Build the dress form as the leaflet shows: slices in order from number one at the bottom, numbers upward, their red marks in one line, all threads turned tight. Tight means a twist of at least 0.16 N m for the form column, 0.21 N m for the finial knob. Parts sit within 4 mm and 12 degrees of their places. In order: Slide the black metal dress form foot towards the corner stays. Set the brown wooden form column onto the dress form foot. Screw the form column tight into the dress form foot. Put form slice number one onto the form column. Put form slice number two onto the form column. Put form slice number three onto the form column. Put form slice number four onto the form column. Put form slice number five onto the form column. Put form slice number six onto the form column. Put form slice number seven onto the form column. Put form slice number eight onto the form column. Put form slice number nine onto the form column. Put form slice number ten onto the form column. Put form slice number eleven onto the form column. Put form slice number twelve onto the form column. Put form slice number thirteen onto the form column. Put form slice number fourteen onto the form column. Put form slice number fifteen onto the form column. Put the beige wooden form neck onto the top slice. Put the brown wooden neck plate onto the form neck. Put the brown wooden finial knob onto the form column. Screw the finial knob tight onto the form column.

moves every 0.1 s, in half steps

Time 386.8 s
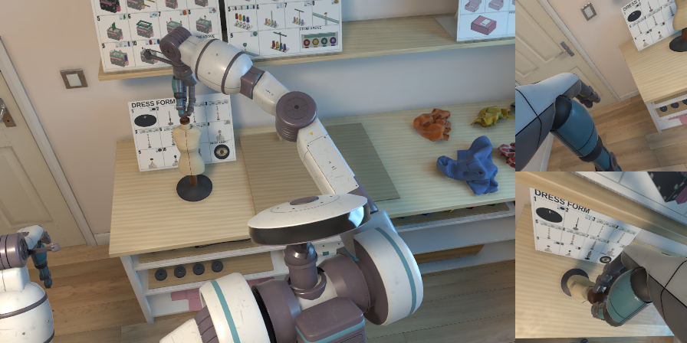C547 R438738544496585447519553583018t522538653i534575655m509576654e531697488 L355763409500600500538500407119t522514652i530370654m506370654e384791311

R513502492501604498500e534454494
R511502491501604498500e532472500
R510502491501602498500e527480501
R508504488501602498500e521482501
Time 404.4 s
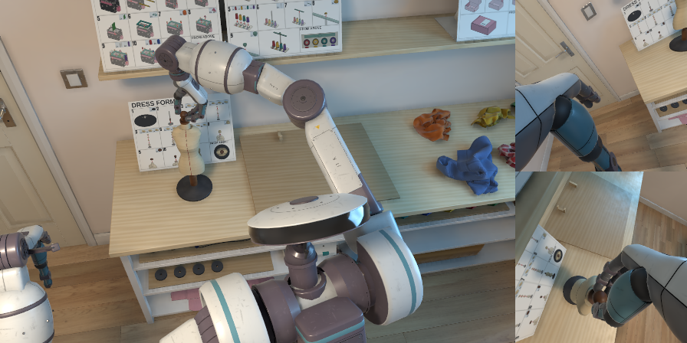C547 R438739542454589503589546494019t522538653i534577655m509577654e536685485 L355763409500600500538500407119t522514652i530370654m506370654e384791311

hold
R500498500500496500500t500509498i499494498m500496499
R501498503500492500500t500503499i500498499m500499499
R501498503500486500500t500499500i500501500m500501500
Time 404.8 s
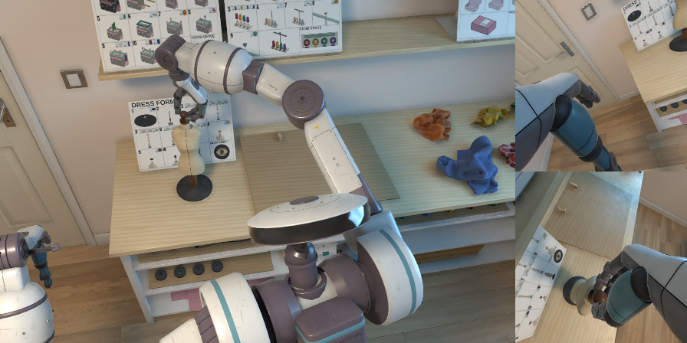C547 R438739542455589503589546495019t522538653i534578655m509578654e535685485 L355763409500600500538500407119t522514652i530370654m506370654e385791311

R501500504500478500500
R500500506500454500500t500499500i500501500m500501500
R499500508500430500500t500499500m500501500e515500507
R497500509500408500500t500497500i500503500m500503500e518502508
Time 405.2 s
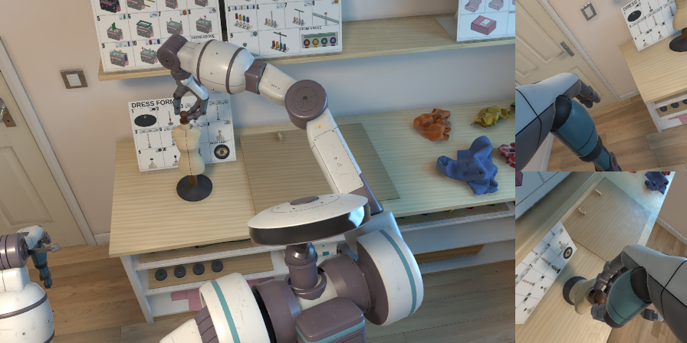C547 R438739543456589488586546524023t522536653i534579655m509580654e537686486 L355763409500600500538500407119t522514652i530370654m506370654e385791311

R493500508500396500500t500493500i500507500m500507500e516506510
R491500508500392500500t499494500i499506500m500505500e513512511
R492502506500390500500t499497500e511514512
R490502505500390500500e509520511
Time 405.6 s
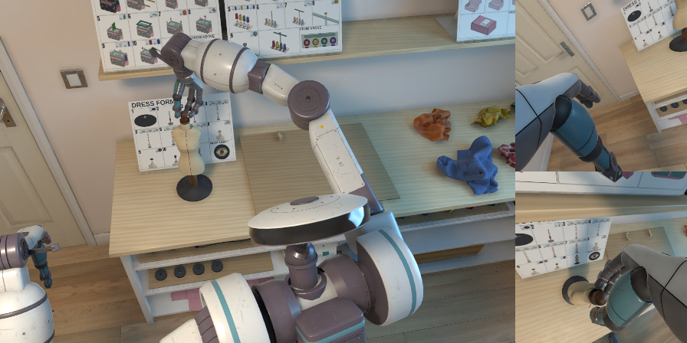C547 R438739543478589460545546577035t521530653i534586655m509585654e539688488 L355763409500600500538500407119t522514652i530370654m506370654e384791311

R489500502499390502500e503520509
R489502501499390502500e497524509
R490502499499390502500m500501500e494526506
R489500496499392502500e486526504
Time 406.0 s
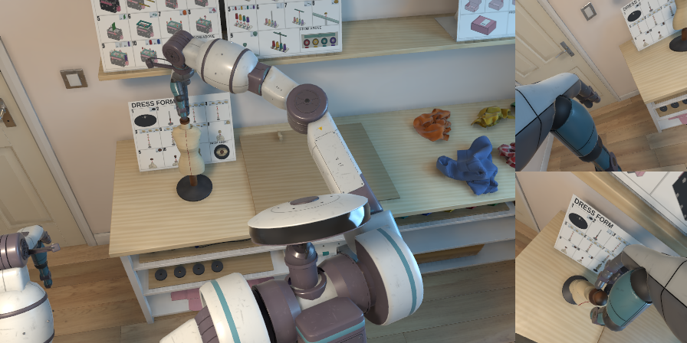C547 R437738543513589456476546585035t521530653i533586655m509585654e537693490 L355763409500600500538500407119t522514652i530370654m506370654e384791311

R490500492499392502500e480526502
R492500491499390502500e479524499
R495502490500390500500e472524497
R497500491500390500500e468522494
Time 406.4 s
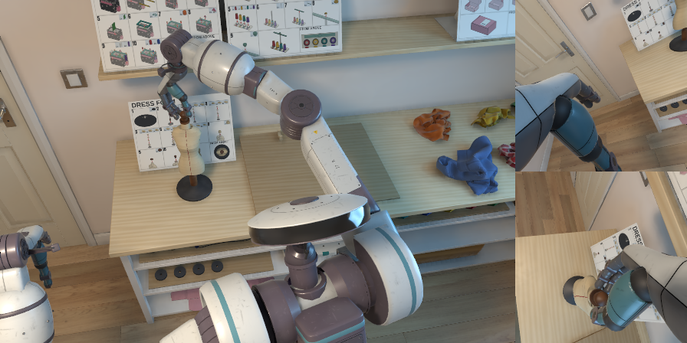C547 R437738542540589479421545542036t521530653i533586655m509586654e532698489 L355763409500600500538500407119t522514652i530370654m506370654e384791311

R499500491498398499500e468520489
R500502494498436499500
R501500498498476499500
hold
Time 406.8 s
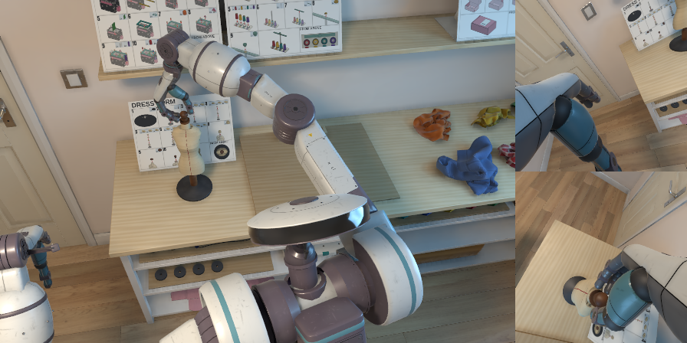C547 R437738542545589500411545500036t521530653i533586655m509586654e528700488 L355763409500600500538500407119t522514652i530370654m506370654e384791311

R500500500500500500500
hold
hold
R499500502t500501500i500498500m500499500
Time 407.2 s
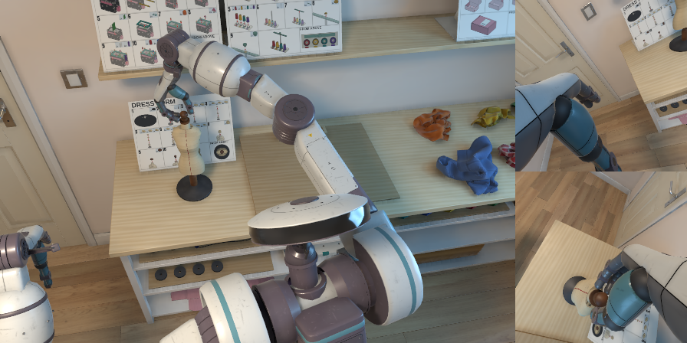C547 R437739542545589500411545500036t521530653i533586655m509586654e528701488 L355763409500600500538500407119t522514652i530370654m506370654e384791311

R501500504501502498500t500504500i500495500m500496500
R501500504i500495500
R499500502500504500500t500504500i500494500m500496500
R500500500500504500500t500503500i500495500m500496500
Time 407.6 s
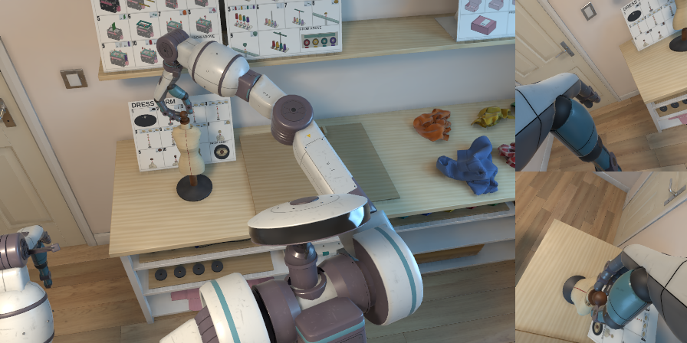C547 R437738542546589500411546501027t521534653i533580655m509582654e527701488 L355763409500600500538500407119t522514652i530370654m506370654e384791311

R502500501500504500500t500503500i500494500m500496500
R500500500500504500500t500503500i500494499m500496500
R500500500500506500500t500499500i500500499m500496500
R500500500500508500500t500501500i500498499m499500500
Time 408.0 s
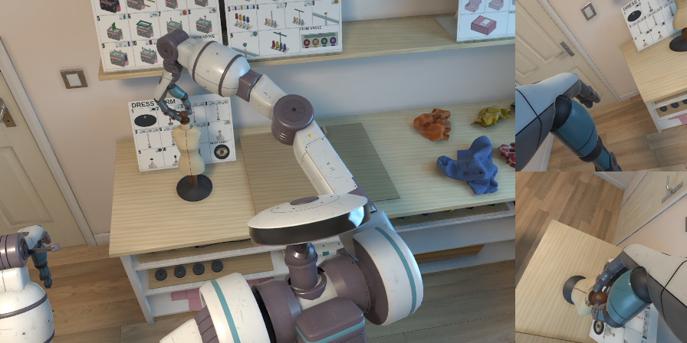C547 R437739542546589498411546504022t521535653i534577655m509578654e527701488 L355763409500600500538500407119t522514652i530370654m506370654e384791311

R501498503500512500500t501506499i499496499m500499499
R501498503500522500500t501511498i499493499m500497499
R501500503500534500500m500496499
R503500505500554500500i499493498m500495498
